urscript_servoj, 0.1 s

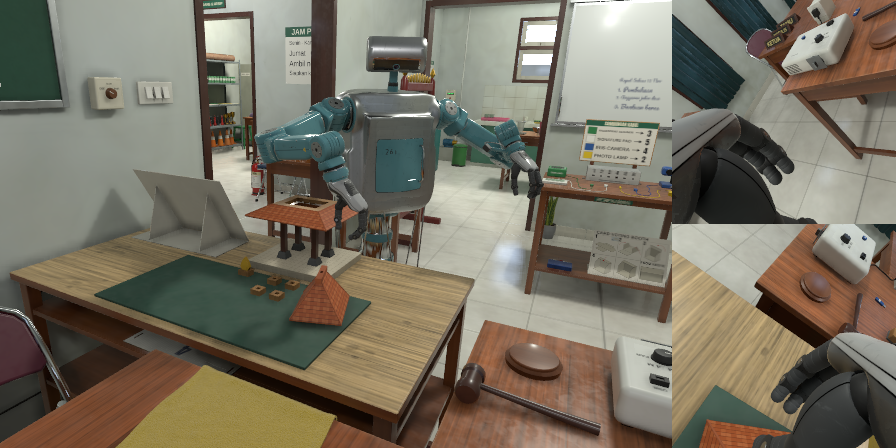R joints 60 63 -48 85 83 -79 -13, 489 -404 230, -29 -6 -95, 83 48 -28, 33, tips 15 23 124, 21 71 126, 4 71 126. L joints 35 54 -27 131 38 -88 47, 460 268 264, 8 0 -100, -100 1 -8, 45, tips 15 -17 124, 21 -77 125, 4 -77 126. Torso joints 350. Base. Camera 1475 -935 592, -85 43 -30, 45 90 2
servoj([1.0442, 1.1009, -0.8388, 1.4811, 1.4526, -1.3768, -0.2215]) # right
rq_move(168) # right
set_thumb([0.015, 0.023, 0.124]) # right
set_index([0.021, 0.071, 0.126]) # right
set_middle([0.004, 0.071, 0.126]) # right
servoj([0.6116, 0.9414, -0.4718, 2.2929, 0.6579, -1.5356, 0.8236]) # left
rq_move(135) # left
set_thumb([0.015, -0.017, 0.124]) # left
set_index([0.021, -0.077, 0.125]) # left
set_middle([0.004, -0.077, 0.126]) # left
set_torso([0.350])
set_base([0.000, 0.000, 0.0000])

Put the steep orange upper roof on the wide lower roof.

servoj([0.9513, 1.1461, -0.7980, 1.4302, 1.5529, -1.2603, -0.4839]) # right
set_thumb([0.015, 0.023, 0.125]) # right
set_index([0.021, 0.071, 0.125]) # right
set_middle([0.004, 0.070, 0.126]) # right
rq_move(136) # left
set_base([0.000, 0.000, -0.0004])
